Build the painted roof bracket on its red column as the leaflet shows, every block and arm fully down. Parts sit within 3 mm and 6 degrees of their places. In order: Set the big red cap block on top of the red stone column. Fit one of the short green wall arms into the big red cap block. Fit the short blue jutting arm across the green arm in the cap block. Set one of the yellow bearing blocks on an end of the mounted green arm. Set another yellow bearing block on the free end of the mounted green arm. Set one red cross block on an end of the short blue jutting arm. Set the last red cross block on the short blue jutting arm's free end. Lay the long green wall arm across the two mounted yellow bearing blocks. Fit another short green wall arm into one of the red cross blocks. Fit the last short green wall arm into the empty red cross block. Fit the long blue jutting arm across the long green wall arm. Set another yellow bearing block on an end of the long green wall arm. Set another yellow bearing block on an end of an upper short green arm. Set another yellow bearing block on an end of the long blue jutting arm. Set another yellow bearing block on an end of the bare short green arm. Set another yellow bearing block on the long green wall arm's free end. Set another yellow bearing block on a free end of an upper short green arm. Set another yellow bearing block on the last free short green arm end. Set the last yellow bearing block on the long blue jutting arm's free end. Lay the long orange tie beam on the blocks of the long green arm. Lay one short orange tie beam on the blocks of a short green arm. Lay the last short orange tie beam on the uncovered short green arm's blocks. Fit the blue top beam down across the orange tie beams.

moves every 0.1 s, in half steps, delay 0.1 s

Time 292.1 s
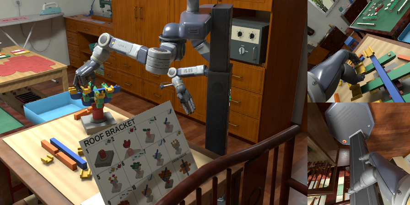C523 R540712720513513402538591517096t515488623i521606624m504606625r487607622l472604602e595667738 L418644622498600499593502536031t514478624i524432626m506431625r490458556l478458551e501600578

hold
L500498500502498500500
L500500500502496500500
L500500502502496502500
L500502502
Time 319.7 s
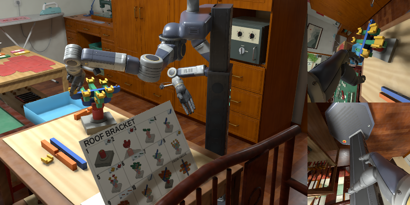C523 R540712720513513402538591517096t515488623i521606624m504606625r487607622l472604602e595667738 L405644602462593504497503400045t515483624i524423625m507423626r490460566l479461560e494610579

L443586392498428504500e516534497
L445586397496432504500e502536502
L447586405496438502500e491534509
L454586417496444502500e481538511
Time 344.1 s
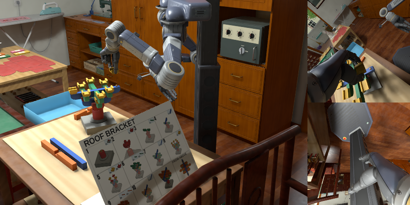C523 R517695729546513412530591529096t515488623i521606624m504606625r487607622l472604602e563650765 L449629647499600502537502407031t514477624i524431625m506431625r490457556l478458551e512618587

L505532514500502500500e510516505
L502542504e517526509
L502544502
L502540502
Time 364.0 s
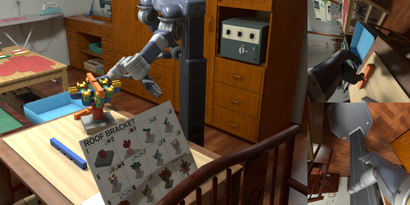C523 R495695747567513427521591536096t515488623i521606624m504606625r487607622l472604602e533650790 L418682690459582460569500427029t514475624i524431625m506431625r490460566l479461560e478618617

B522462556
B518469545
B512479531
B506490515
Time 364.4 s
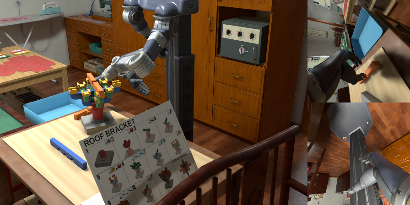C523 R478695754579512439515591538096t515488623i521606624m504606625r487607622l472604602e505650805 L412682686466582454580499440029t514475624i524431625m506431625r490460566l479461560e484618625

hold
hold
hold
hold
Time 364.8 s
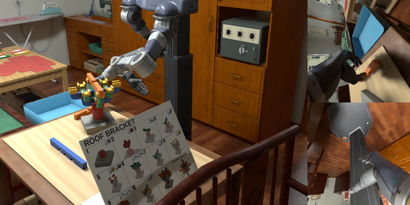C523 R479695754579513440514591539096t515488623i521606624m504606625r487607622l472604602e505650806 L413682685466582454580500440029t514475624i524431625m506431625r490460566l479461560e485618625

hold
hold
hold
hold
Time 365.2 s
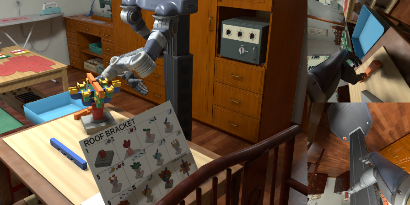C523 R478695754579513440515591539096t515488623i521606624m504606625r487607622l472604602e504650806 L412682685466582454580499440029t514475624i524431625m506431625r490460566l479461560e485618625

L502508500
L502518498
L502528498
L502536500
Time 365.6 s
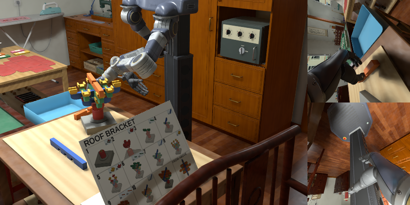C523 R478695754579513440515591539096t515488623i521606624m504606625r487607622l472604602e504650806 L412686685466582454580500440029t514475624i524431625m506431625r490460566l479461560e486620626

L502534502
L502528502500500502500
L502520500
L502516500
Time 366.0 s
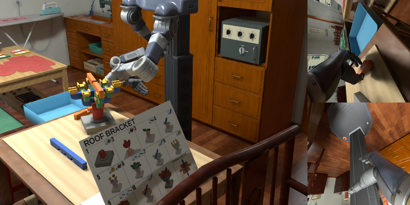C523 R478695754579513440515591539096t515488623i521606624m504606625r487607622l472604602e504650806 L412692685466582454580500440029t514475624i524431625m506431625r490460566l479461560e487625628

L500510502
L500504502
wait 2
Lt501496500i500505500m500505500
hold
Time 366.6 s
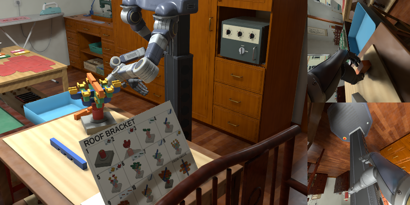C523 R478695754579513440515591539096t515488623i521606624m504606625r487607622l472604602e504650806 L412694685466582454580500440029t514475624i524431625m506431625r490460566l479461560e487625628

Li500505500m500505500
Lt500497500i500505500m500505500
Lt500497500i500505500m500505500
Lt500497500i500505500m500505500
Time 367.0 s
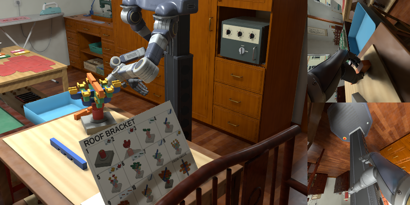C523 R478695754579513440515591539096t515488623i521606624m504606625r487607622l472604602e504650806 L412694685466582454580500440018t515471624i524438626m506438625r490460566l479461560e487625628

Lt500496499i500502499m500502499
Lt501486496i499506498m500505497r500500497l501499498
Lt503476492i498510496m500509495
Lt503475491i498511496m499511495r500500497l501500497
L502494500i498513496m499512495r500500497l501500497
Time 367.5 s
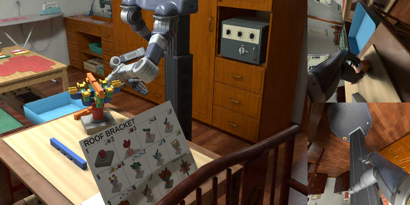C523 R478695754579513440515591539096t515488623i521606624m504606625r487607622l472604602e504650806 L412694685466582454580500440015t515469624i524439625m507439625r490460564l479460558e487625628

L502486502i498513495r500500497
L502470502r500500497l500500498e489478493
L502452500r500500497l500500498
L500434500
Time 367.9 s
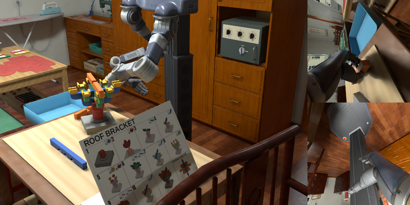C523 R478695754579513440515591539096t515488623i521606624m504606625r487607622l472604602e504650806 L412689685466582454580500440014t515469624i524440625m506439625r490460561l479461555e486621626

L500418502t503476491r500499497l500499498
L502408502
L502406502e485438485
L502406502r500499499l500499498e483434489
